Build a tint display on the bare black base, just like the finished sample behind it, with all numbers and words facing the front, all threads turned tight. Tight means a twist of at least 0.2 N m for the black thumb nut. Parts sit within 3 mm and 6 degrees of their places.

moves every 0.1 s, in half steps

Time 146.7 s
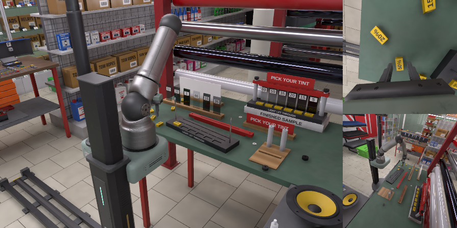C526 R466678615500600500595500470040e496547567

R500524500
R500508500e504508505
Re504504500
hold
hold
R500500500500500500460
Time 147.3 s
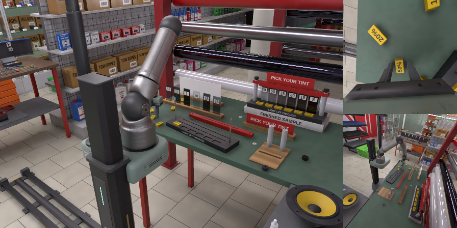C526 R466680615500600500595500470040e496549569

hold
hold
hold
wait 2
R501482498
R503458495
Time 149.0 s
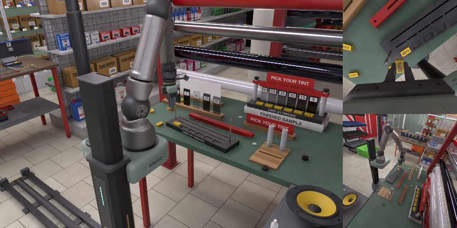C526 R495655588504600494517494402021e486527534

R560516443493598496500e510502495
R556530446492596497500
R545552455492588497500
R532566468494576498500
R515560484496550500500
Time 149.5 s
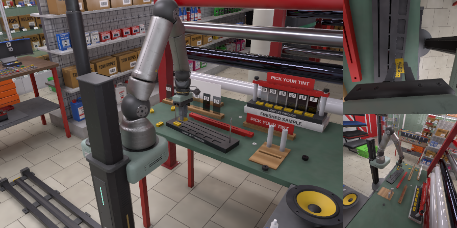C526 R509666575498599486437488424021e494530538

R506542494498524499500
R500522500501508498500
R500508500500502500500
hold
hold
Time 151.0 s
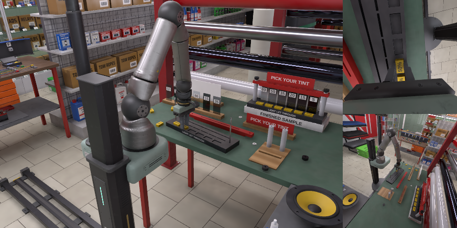C526 R509675574500600500428500430021e497533541

R499500502500500500513
hold
hold
hold
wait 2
R501482498500494500500
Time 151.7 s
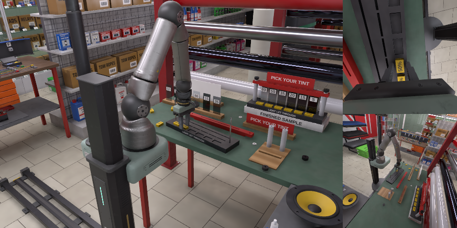C526 R509675575500600500428500430034e497533541

R498462499500482500506
R490444505500452500500
R481438512500422500500e475476442
R469450518500406500500e482482458
R457470523500402500500e490492482
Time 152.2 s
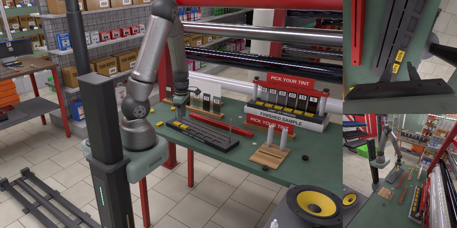C526 R505661577500600500474500404040e492527529

R450490530499400502500e504502500
R447506531499400502500e517510513
R444518533500402500500e527518529
R438526534500406500500
R428534539500428500500
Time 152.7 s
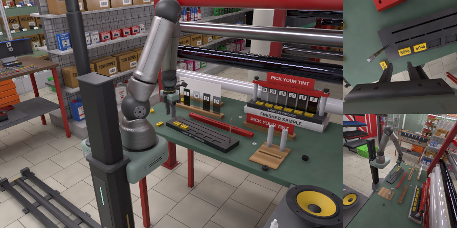C526 R492662584500600500555499416040e496530534

R422540545502456501500
R434534536502480501500
R457522523500494500500
R479510510
hold
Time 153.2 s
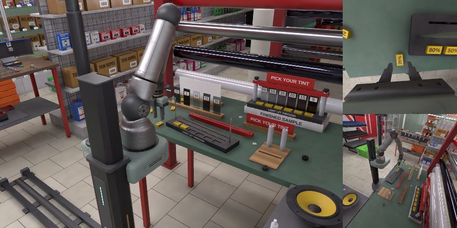C526 R475671593500600500577500437040e495535549

hold
hold
R503516502
R507532504500502500500
R505540503
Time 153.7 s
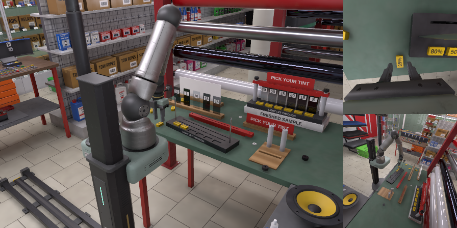C526 R476674594500600500577500436040e496537552

R503536499e508522531
R500524500e507514519
Re502506508
hold
hold
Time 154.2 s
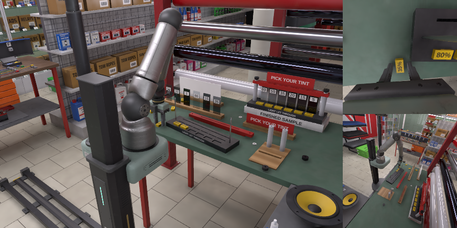C526 R476679594500600500577500436040e497541557

R500500500500502500460
hold
hold
hold
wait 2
R501480498500504500500
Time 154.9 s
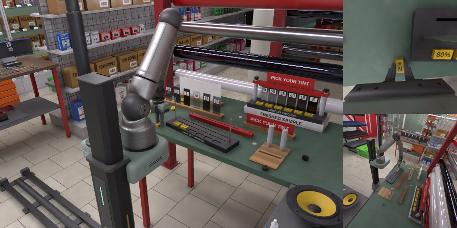C526 R476679594500600500576500435021e497541557

R505458496500514500500
R517436487499534497500
R536424478498554496500
R558430461496572495500
R578446448494586494500
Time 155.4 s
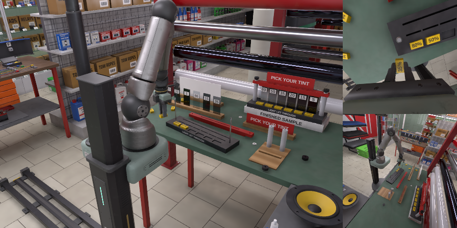C526 R484663589503600498545497411021e490530539

R588468440494596494500
R593486436493600493500e494488465
R596502435490598496500
R596514435490596496500
R581536443492582497500
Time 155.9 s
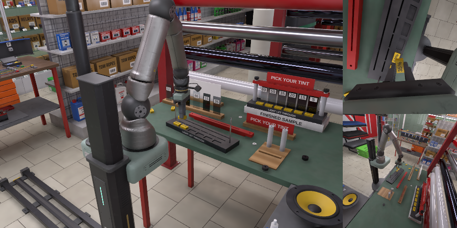C526 R510660571500599488455490411021e491527530

R561554456494562498500
R537554476496538500500
R513542491498518499500
R501524498
hold
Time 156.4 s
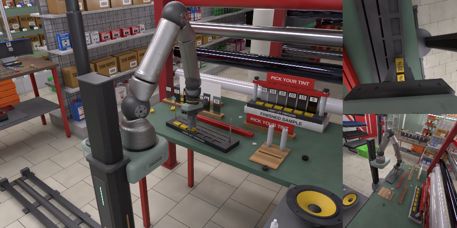C526 R518672565497599486428488431021e501533536

R499500502500500500500
hold
R500500500
hold
hold
R500504500
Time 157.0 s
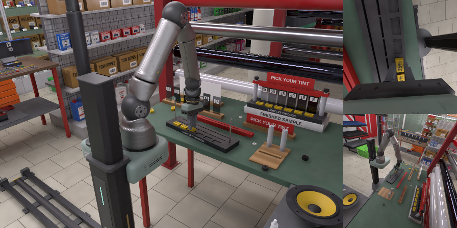C526 R518672565497599486428488431021e501533536

R500506500498500499500
R501506503
R500504504503500499500
R499506502517498496500
R498510499528498494500
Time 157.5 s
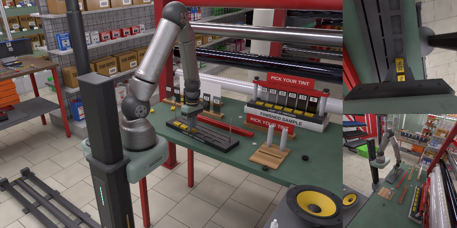C526 R518673565498600490428492431021e502533536

R498508499519500496500
R500502500
hold
hold
R500502500501500498513
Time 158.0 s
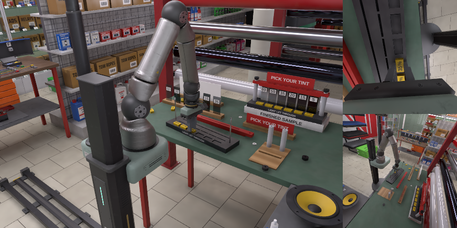C526 R518674565500600499428499430021e501532534

hold
hold
R500500500
hold
hold
R500482500500498500500e495492478
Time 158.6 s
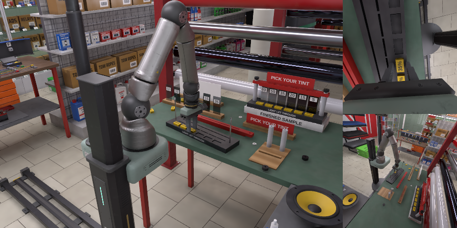C526 R518674565501600499429500430034e501532534

R496462502500492500506
R480448513500476500500
R459444531499458502500
R435454551499438502500
R417472563502422501500
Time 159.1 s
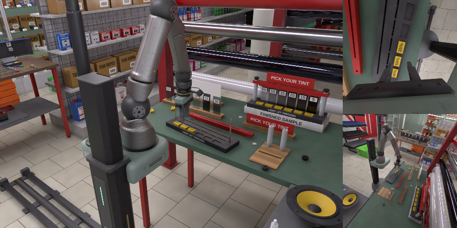C526 R507661573501600499460500408040e491527527

R408490570502412501500
R410500571500406500500e512512536
R416506572499404502500
R424506575501404503500
R431504579501404503500
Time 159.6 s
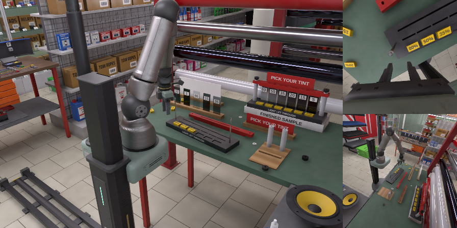C526 R484661593500600500548500412040e494530537

R436504582500404500500
R443506589500404500500e542550567
R447506594502404501500e545560571
R452506602501406503500e539568577
R451510606500408500500e527574584
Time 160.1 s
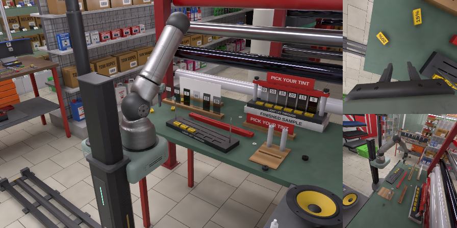C526 R469662619500600500599500484040e504545557

R454520606500418500500e515580588
R459530595502432501500e503578580
R472534563502454501500e498560558
R487534532500474500500
R495520511
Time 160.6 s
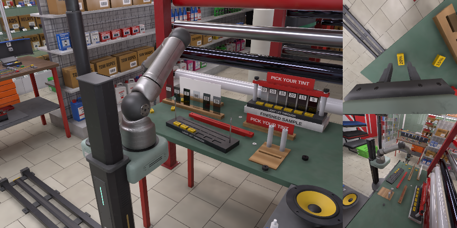C526 R461670637500600499595501531040e506563575

R499506502503498499500
R501500498
hold
R502504501
R503516502
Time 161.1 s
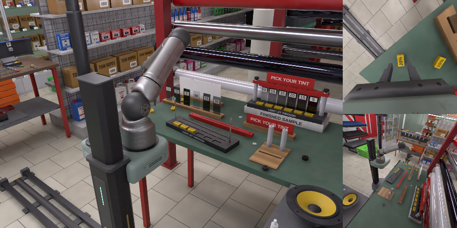C526 R461671637500600500595500531040e505563576

R505530503500498500500
R503538502
R502536501
R500524500
R500510500
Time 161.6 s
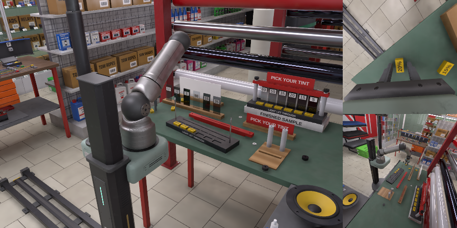C526 R462679638500600500595500532040e505567579

hold
hold
R500500500500500500460
hold
hold
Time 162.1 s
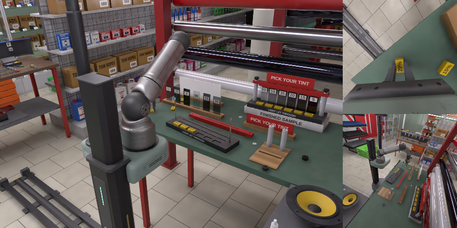C526 R462680638500600500595500532021e505567579

hold
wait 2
R502482497500506500500
R507464485500516500500e505474477
R521452456501540498500e504446453
R536450428502564497500e496420431
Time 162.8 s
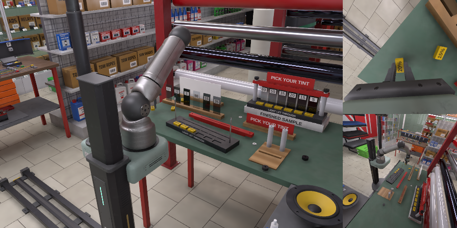C526 R465672631501600501599499510021e506561573

R544458409502582497500
R546470406500594496500
R546478409499598494500
R543482414499598494500e464440437
R545484417499598494500
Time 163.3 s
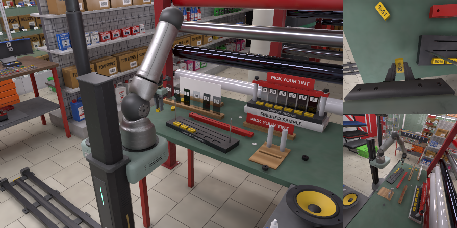C526 R478664607506600499570495429021e498539554

R548484421498598496500
R549482422496598495500
R554482423495598497500
R560482424495598497500e485474450
R564482425495596497500e489480450
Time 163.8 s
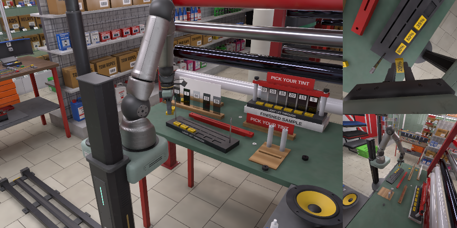C526 R493659585504599490484491402021e489529539

R574482424494594498500
R581480421494588498500
R590482422496566500500
R592490426497542501500
R586508432498522499500
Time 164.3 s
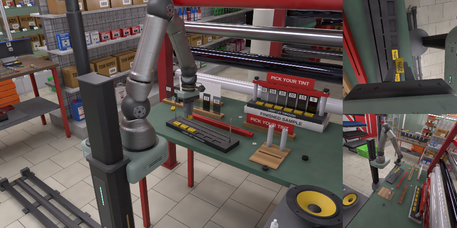C526 R516656564496599486429488431021e488526527

R575528441
R556552457e563524502
R537568471
R519562486
R505542496
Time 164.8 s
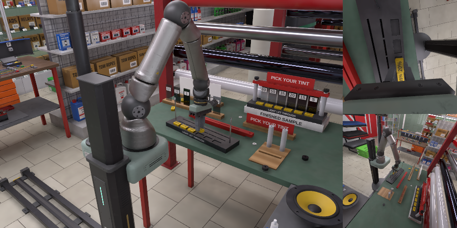C526 R527670555497599486428488431021e503532528

R500522500
hold
hold
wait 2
R500506500
R499510502
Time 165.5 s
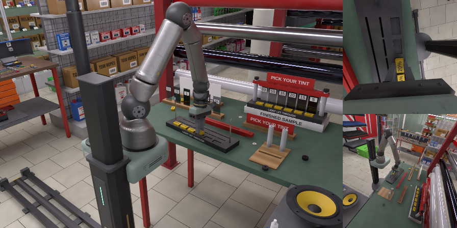C526 R527672555497599486428488431021e505534530

R500508504
R500504504
R501506503514500497500
R500510500528500494500
R500508500522500495500
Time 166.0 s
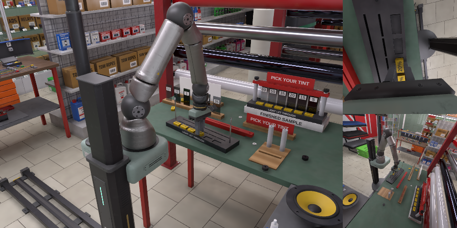C526 R527674556499600496428497431021e506533528

hold
hold
R499500502500500500513
hold
R500500500
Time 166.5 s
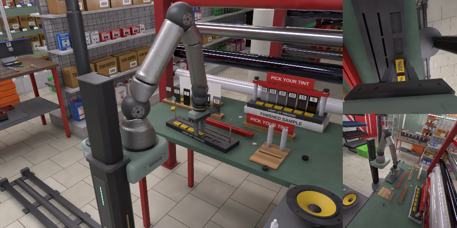C526 R527675556500600499428499430034e506533527

hold
hold
hold
R499484502500498500500
R496468510500492500506
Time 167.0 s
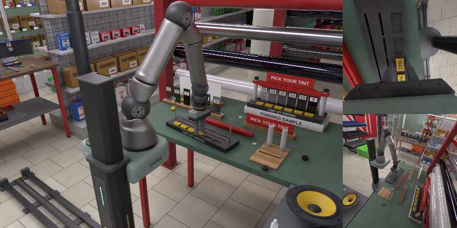C526 R527672556500600499429499429034e505532526

R485462538500476500500
R474468571500458500500
R463480595500438500500e502506523
R457492608500424500500
R457502612502414501500
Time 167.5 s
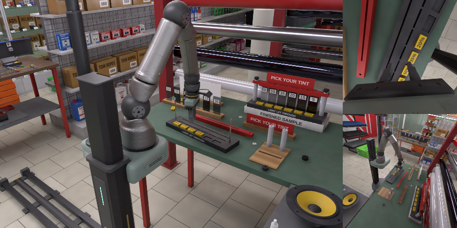C526 R518666579500600499475499403040e503532530

R456506614502408501500
R458508611502404501500e541542552
R457508608500404500500e542548553
R457508608500404500500
R456508610502404501500
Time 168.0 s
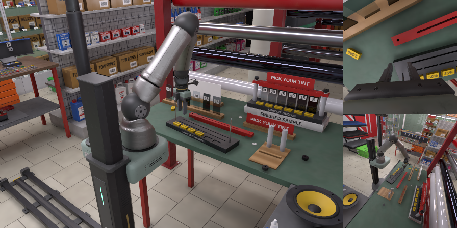C526 R506668610500600500562500421040e513544545

R458508611502408501500
R458506611500414500500e524568570
R458506611500424500500
R461508603502436501500
R469506578502458501500
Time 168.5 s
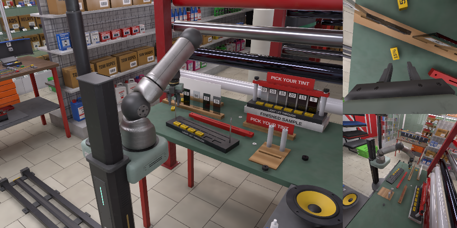C526 R496670636500600499597500477040e518562564

R481504549500478500500
R490502522501490498500
hold
hold
hold
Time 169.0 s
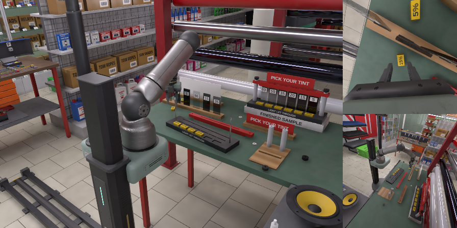C526 R493671643500600500599500488040e516566569

R506516502
R508532503500498500500
R505540503e511528512
R502536501
R500524500
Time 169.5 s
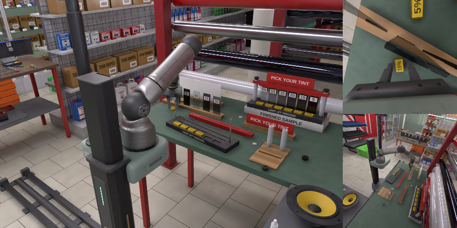C526 R495679643500600500599500489040e518570571

R498510499
hold
hold
R500500500500500500460
hold
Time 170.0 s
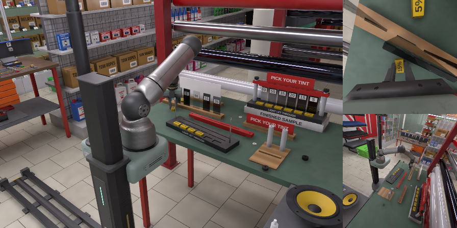C526 R494680643500600500599500489022e518571572

hold
hold
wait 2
R502482497500504500500
R507466485500510500500
R520458454501526498500
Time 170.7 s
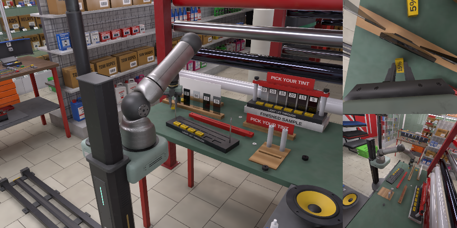C526 R495675641500600500599500483021e517568570

R537460424501542498500
R544468400499556497500e500428422
R548478391499566497500e492430424
R549486389499574494500e480432428
R550488387499580494500
